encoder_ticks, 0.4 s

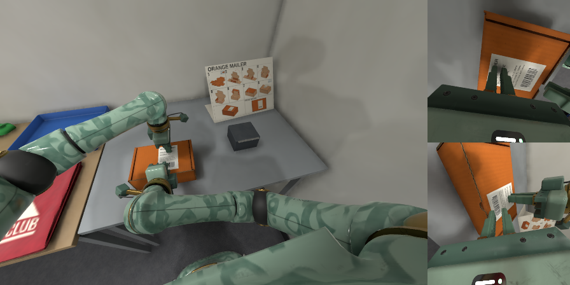R joints 38 -5 -74 105 105 132 110, 437 70 113, 82 -6 -57, 56 -3 82, 14. L joints 81 14 -81 75 107 -109 0, 545 59 95, 3 1 -100, -100 8 -3, 9. Torso joints 314. Base. Head -16 49. Camera 149 -20 547, 63 -18 -76, -27 -96 0
2486,1991,1206,3239,3239,3545,3302,14,2974,2209,1128,2897,3264,803,2046,9,314,0,0,2048,1871,2607

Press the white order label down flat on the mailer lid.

2464,2114,1243,3428,3187,3636,3185,54,2990,2220,1126,2924,3288,786,2070,10,315,0,0,2048,1871,2607
